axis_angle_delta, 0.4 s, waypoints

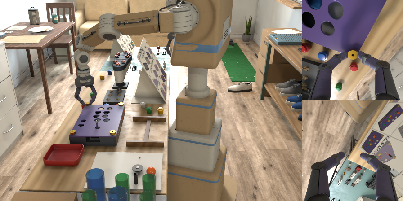R 238 -369 162, 0 0 -100, 72 69 0, 36, tips 0 -27 146, 0 26 147. L 496 279 74, 0 0 -100, 72 70 0, 19, tips 0 18 146, 0 -17 146. Base. Camera -314 1497 749, 32 -84 -43, -94 -35 -2

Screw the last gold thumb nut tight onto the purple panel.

right position: 0.0 0.0 0.0; gripper: 3.6; index: 0.0 0.0 0.0
left position: -0.2 0.0 -0.1; rotation: 0.00 -0.01 -1.00 50.5; gripper: 0.4; thumb: 0.0 -1.4 -0.6; index: 0.0 1.8 -0.7
